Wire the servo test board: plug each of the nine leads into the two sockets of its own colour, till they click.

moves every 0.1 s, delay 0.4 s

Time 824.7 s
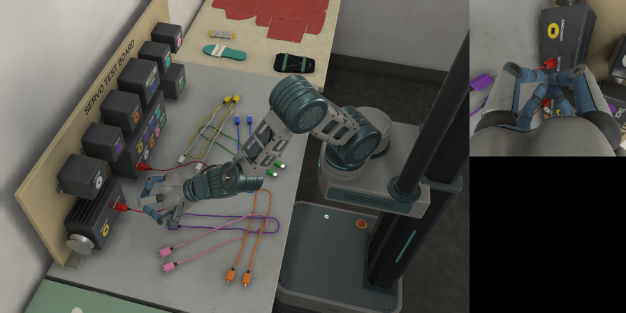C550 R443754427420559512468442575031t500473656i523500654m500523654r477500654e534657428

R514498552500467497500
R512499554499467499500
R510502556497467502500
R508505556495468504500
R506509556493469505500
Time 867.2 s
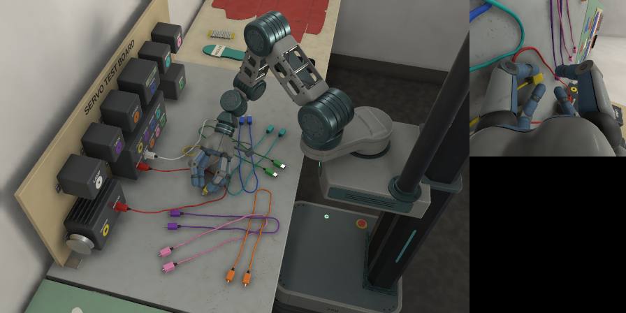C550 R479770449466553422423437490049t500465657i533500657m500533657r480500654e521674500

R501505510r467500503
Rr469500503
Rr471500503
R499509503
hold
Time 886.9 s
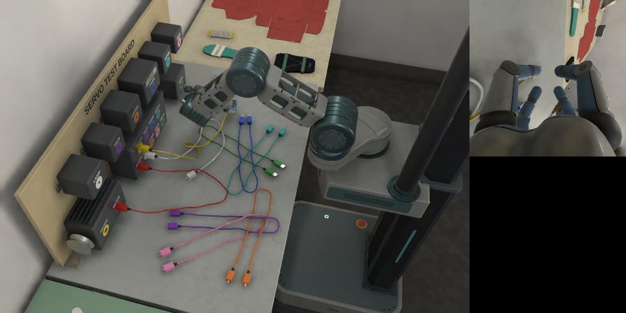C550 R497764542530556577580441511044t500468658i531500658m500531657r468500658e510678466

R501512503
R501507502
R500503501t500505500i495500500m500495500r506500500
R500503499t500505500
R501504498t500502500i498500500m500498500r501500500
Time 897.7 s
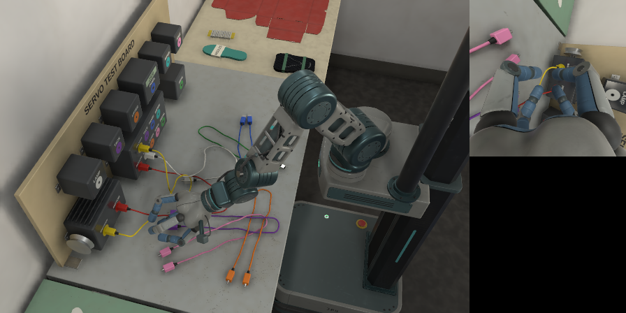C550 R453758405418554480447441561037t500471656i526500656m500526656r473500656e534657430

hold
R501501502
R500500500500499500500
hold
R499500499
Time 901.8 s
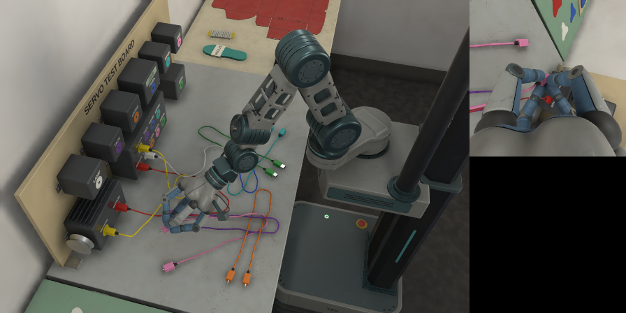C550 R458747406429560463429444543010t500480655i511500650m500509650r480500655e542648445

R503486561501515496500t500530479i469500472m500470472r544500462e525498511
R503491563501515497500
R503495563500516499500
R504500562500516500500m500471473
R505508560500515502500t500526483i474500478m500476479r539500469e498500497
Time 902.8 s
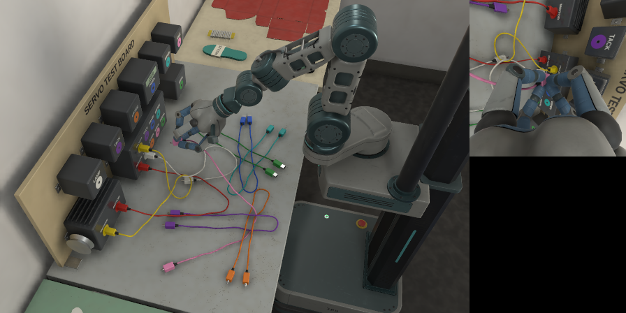C550 R463734467426567502455448573007t500481654i510500650m500507649r481500655e563643454

R496531537502509507500t500516492i486500491m500488492r525500485e464522534
R489530527501506505500t500520489i481500487m500483488r530500480e470527527
R482528517501504503500t500523486i477500482m500478483r535500475e472528519
R478527511t500526483i473500478m500475479r539500470
R476524508t500529480i470500473m500472474r542500464
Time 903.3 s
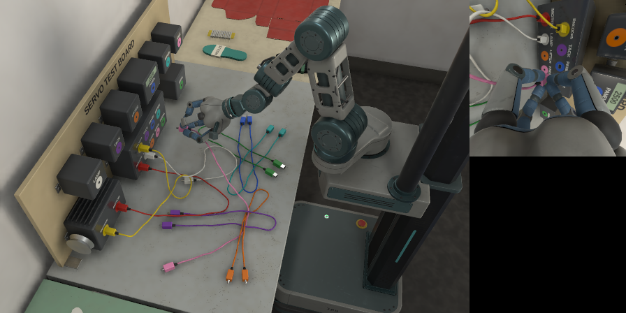C550 R464748489419556518477441578009t500480655i511500651m500508650r480500655e549647462

R478519506t500530479i468500471m500470472r544500462
R482513504m500471473
R484507504
R489503503t500528481i470500474m500473476r542500465
Rt500523486i476500481m500479483r536500473
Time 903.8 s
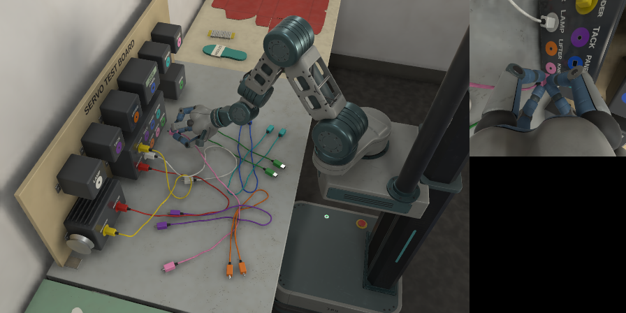C550 R452763497418553522483440578006t500481654i510500650m500506648r481500655e531662474

R499500500t500518490i482500487m500485489r530500480
Rt500513494i489500494m500492495r523499487
Rt500512495i492500495m500494496r520499489
R499499501500500501500
R498499502
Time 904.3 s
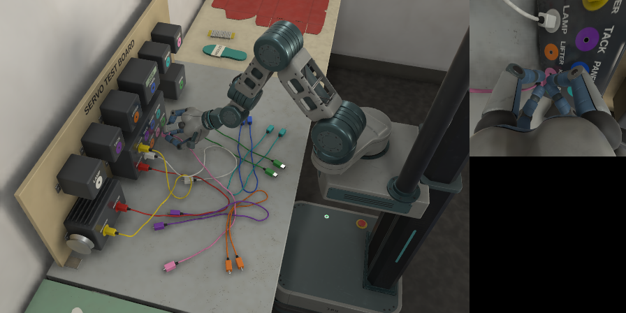C550 R447765498418552522483440578007t500481654i510500650m500506649r481500655e527665475

R497499503500500501500
R496499502
R496500501
R495500502
R494499502t500515492i488500492m500490493r523499486
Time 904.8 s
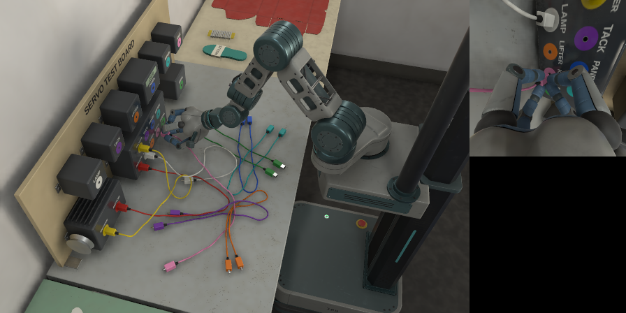C550 R447765499417552522483440578009t500479655i511500651m500508650r480500655e527665475

R493499502t500519489i483500488m500485489r528499482
R492499502t500522487i478500484m500481485r533499477
R490499503t500525485i475500480m500477482r537499473
R489499503t500527482i471500475m500474477r541499467
R489500503t500530479i468500471m500471473r544499462
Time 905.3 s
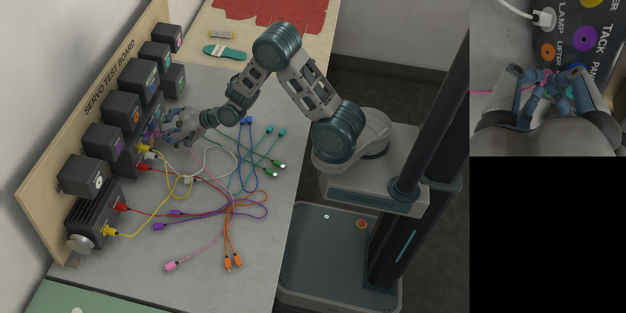C550 R445764499417552522483440578008t500480655i511500650m500507649r480500655e526665475

R490499503
Rt500530479m500472474
hold
Rm500477479
Ri477500479m500499502
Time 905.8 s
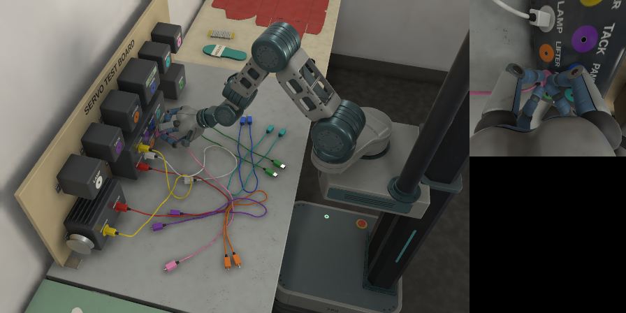C550 R444765500418553522483440578005t500481654i510500650m500505648r481500654e525666475

R493499502t500528482i490500492m500513518r540500468
R498499501500500501500t500525485i493500495m500516519r537500472
R500500500t500514493i496500497m500507509r521500488
R500500500t500500499i499500499m500499498r500500499
R500500500501500503500t500498500i501500498m500501498r498500500
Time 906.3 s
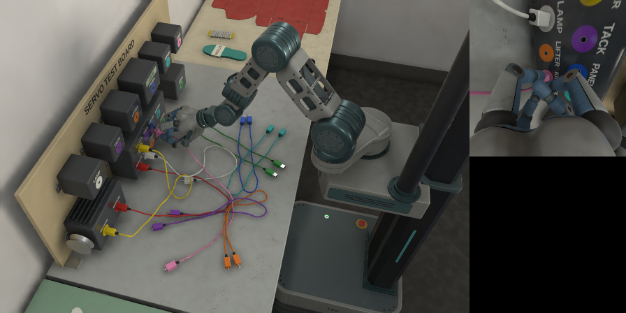C550 R444765500418553522483440578000t500480654i496500641m500480625r481500654e525666475

R501501500501500504500t500497500i503500499m500503500r497500500
R502502500501500505500t500490501i516500505m500521514r490500501
R503502500501499505500t500486502i524500511m500534525r486500502
R505501499501499504500t500487502i526500512m500539526e502508506
R507499499501500503500t500496501i519500508m500534520r495500501
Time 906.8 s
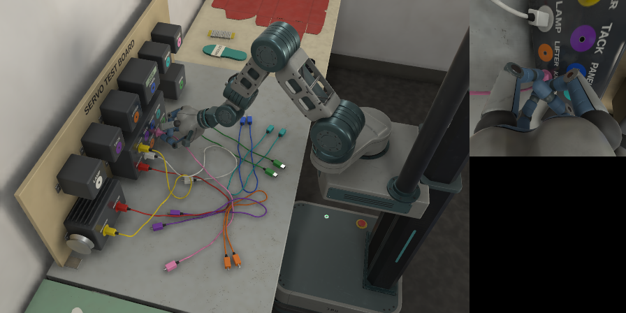C550 R444764500417550523485439578000t500478655i498500642m500481625r478500655e525666475

R511497496t500501501i513500505m500524511r499500501
R516496496499500498500i508500503m500514506
R518490495499500496500t500504501i503500502m500506504r503500501
R519483495499500495500t500503499i496500499m500497500r505500499
R517481496499500495500t500511496i482500494m500483494r517500494
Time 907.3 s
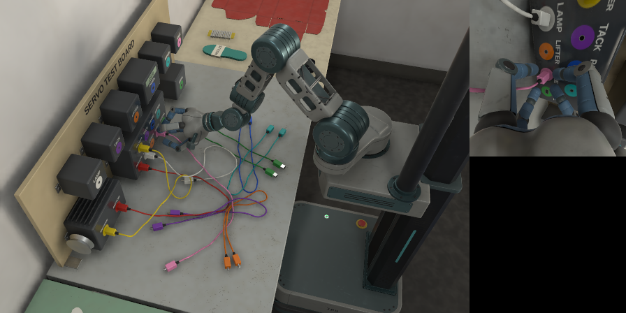C550 R446764499413544523488437577039t500464657i527500655m500522653r465500657e526669478

R513484498499500495500t500501500i500500501m500501500r501500500
R507490499i505500502
R502495499
R500499500499500499500
R500500500
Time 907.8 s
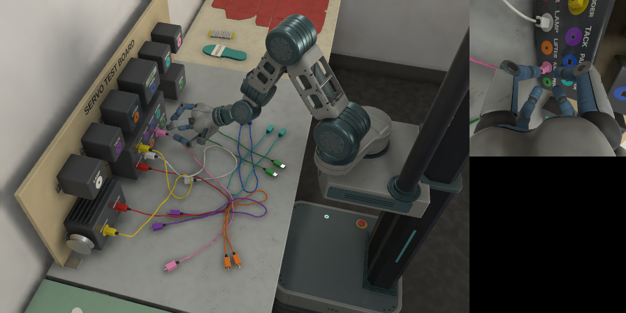C550 R456757497417551522483440578030t500473655i522500654m500522654r476500655e536658472

hold
hold
R502498492500495497500
R504496484499490494500
R507495475499484490500
R508494468499480487500
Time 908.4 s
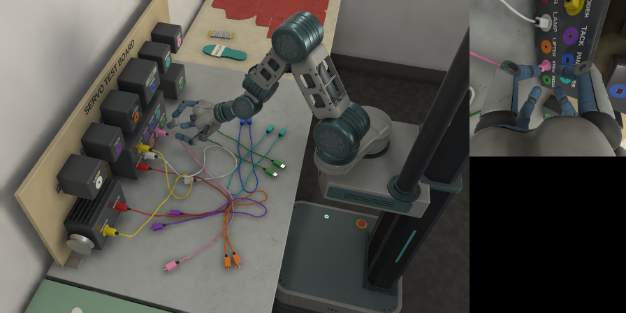C550 R457756496418553522482441579043t500469657i531500658m500531657r469500657e537656471

R510493461500476485500
R511493456501473484500
R512494452502471485500
R513495450503470487500
R515496448504469490500
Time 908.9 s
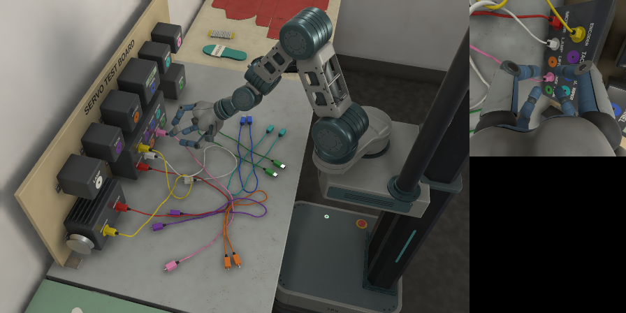C550 R459754486423564504458445573044t500469657i531500658m500531657r469500657e542652469

R517497446503468493500
R517499446502468497500
R518501447500468500500e495505493
R519504448497468502500
R519506449494468503500
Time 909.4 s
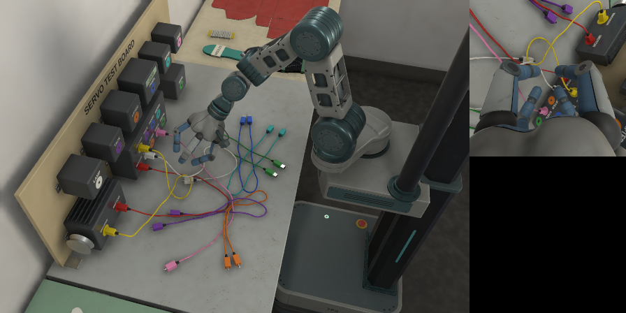C550 R468751456450582471414459531044t500469657i531500658m500531657r469500657e546647460

R518508452490469504500
R517511455487471504500
R515513458485473504500
R514514462484474503500
R511513468485478501500
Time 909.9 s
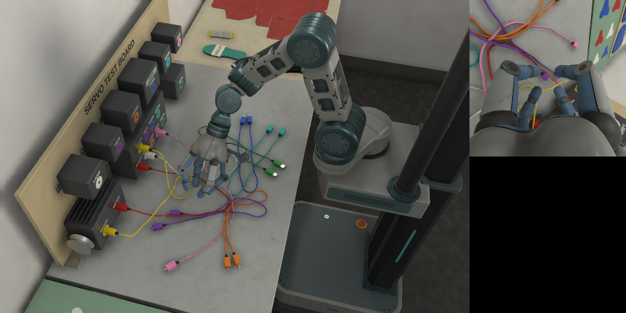C550 R478753428474579445412457480044t500469657i531500658m500531657r469500657e539651459

R509511473487482500500
R507509479490486499500
R505506485493490499500
R503503493
R501501498499499500500
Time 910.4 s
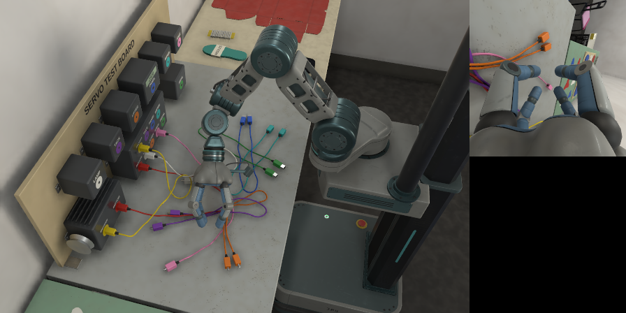C550 R485759408499563422429445456044t500469657i531500658m500531657r469500657e521663464

hold
hold
R504506494499501500500
R509511488
R510514486499501500500
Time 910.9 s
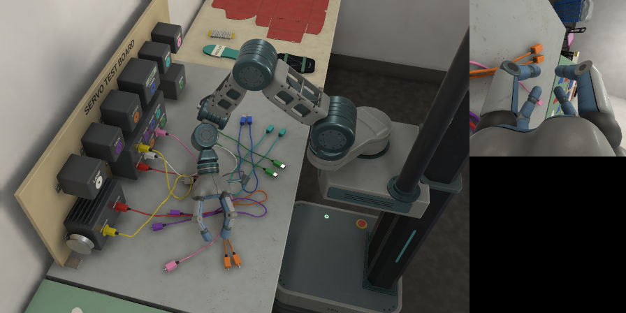C550 R488761401512554417436440452044t500469657i531500658m500531657r469500657e513671464

R508513488
R504513493500501500500
R502512496
R504510498
R506507498e502506497
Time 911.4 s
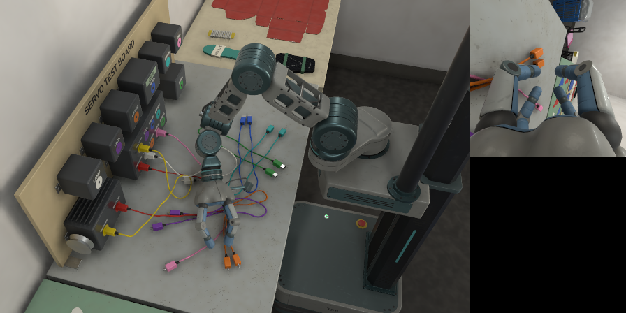C550 R491766396511553416435440454044t500469657i531500658m500531657r469500657e511674462

R508503498
R509501497
R506500495
R503500492t500498500
R501501489
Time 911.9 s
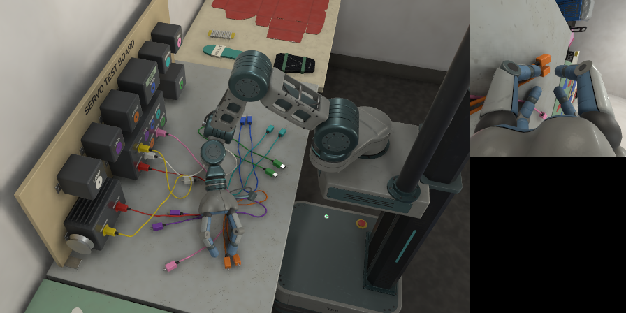C550 R493771394511553416435440454043t500470657i531500658m500531657r469500657e511677460

R500501490t500498501
R499501494
hold
hold
R500501499
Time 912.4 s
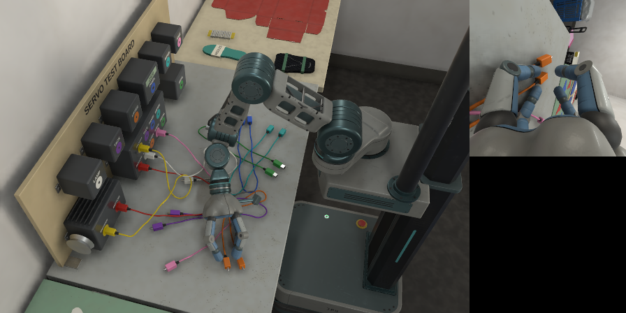C550 R495771391511553416435440454043t500469657i531500658m500531657r469500657e512677458

hold
R499500499499499500500
R498500499499497500500
R497501498499497500500
R498501498500497500500t500505500i495500500m500495500r504500500
R498503500
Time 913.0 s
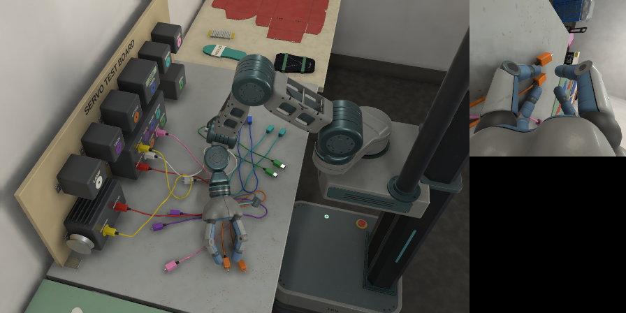C550 R495771390511553416435440453044t500469658i531500658m500531657r469500657e512677457

R498504502t500505500i495500500r505500500
R499503502499500501500t500507497i489500496m500490496r510500496
Rt500514494i478500490m500479491r521500491
Rt500498501i501500501m500501501r499500501
Ri502500503m500502503r494500502
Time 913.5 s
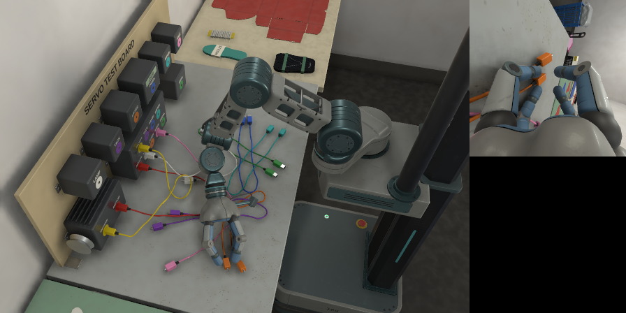C550 R495772389516553417437441450036t500473658i528500658m500528657r472500657e510679457

Ri505500505m500505505r494500502
Ri499500502
Ri496500501m500497501
Ri496500500m500495500
Rt500513494i480500489m500480489r520500491
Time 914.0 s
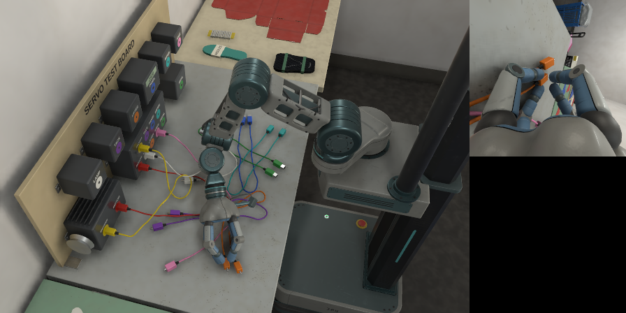C550 R494772389515552416437440451025t500477657i520500656m500521656r475500657e509679457

Rt500526485i463500472m500462472r539500475
Rt500535476i455500456m500455457r549500459
R500499500t500528482i465500469m500465469r542500468
R500494500
R500487501t500527482i466500469m500465469r542500467
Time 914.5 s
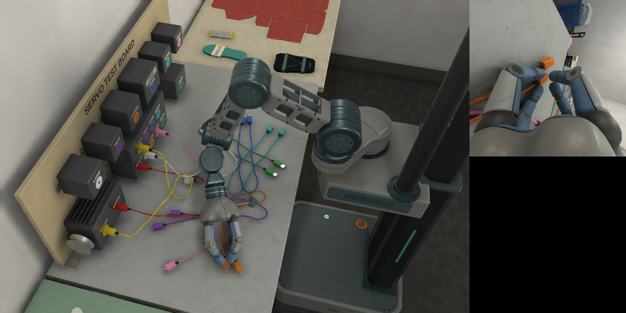C550 R494772389515553416437440451017t500478656i513500656m500514656r477500656e509679457

R500481504t500528481i465500467m500464467r543500465
R499477506
R499476507t500529480i464500465m500463465r544500463
R499479506t500530479i463500464m500462464r545500462
R499488504i462500463m500462463r545500461
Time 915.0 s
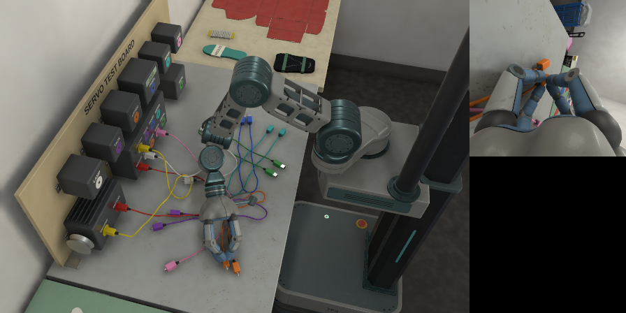C550 R494770390515553416437440451008t500482654i508500652m500509653r480500655e511677457

Rr546500461
hold
hold
hold
hold
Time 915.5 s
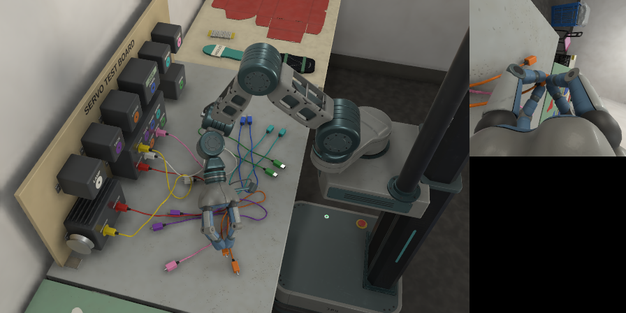C550 R494759393515553416437440451008t500482654i507500652m500509653r480500655e515670459

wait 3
R501496507501506500500
R502492515502512500500
R502488523502517500500
R502486526502520500500
R502486528503522500500
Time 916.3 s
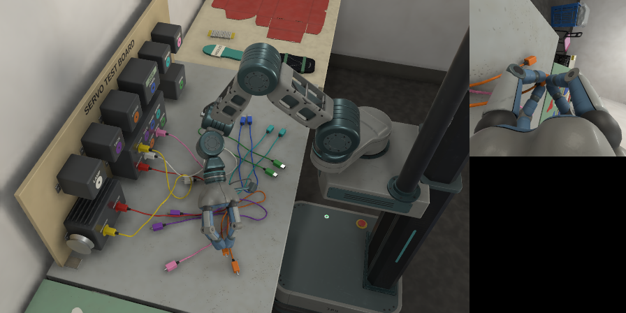C550 R494759393514553416437440451008t500482654i507500652m500509653r480500655e515670459

R502486528503522499500e543477502
R501486528503522499500e544481497
R502486527503522499500e545484492
R501486528502522499500e545484488
R501485528502522499500e545487485
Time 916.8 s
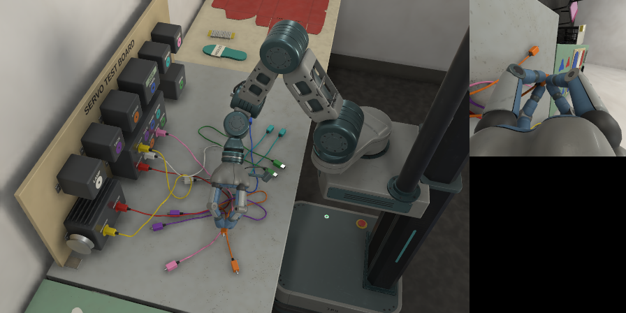C550 R494752407482557420422442477008t500482654i507500652m500509653r480500655e534656464

R501486528503522498500e543489481
R500486528503523498500e542489478
R500486528502523498500e540491477
R500487529502522498500e538493478
R495490530501522499500e531496483
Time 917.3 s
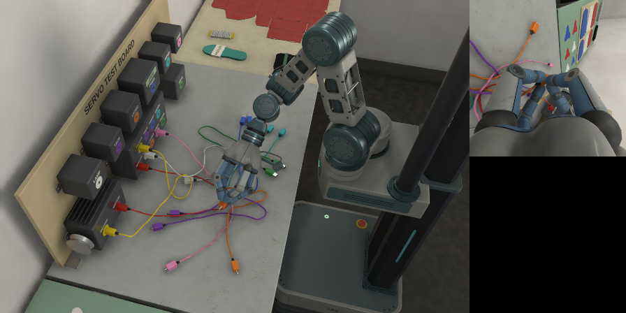C550 R494744423453561436418444508008t500482654i507500652m500509653r480500655e558648457

R489494533501523500500e521499490
R479502539500525501500e507503500
R470509544499526503500e493507508
R465513546499527504500e481509510
R463515546500527505500
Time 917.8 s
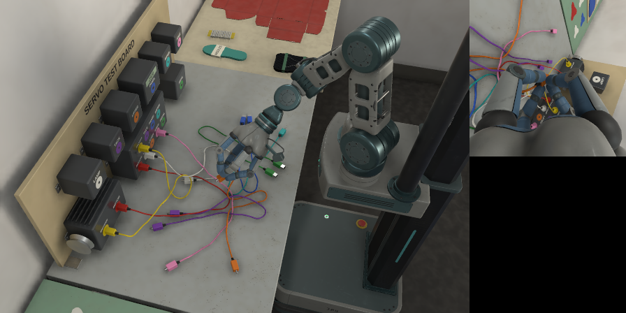C550 R493739438434563459425445536008t500482654i507500652m500509653r480500655e573645448

R463515546500527505500
R464516545500526505500
R465516541501523504500
R467517534501519503500
R470519524501513502500
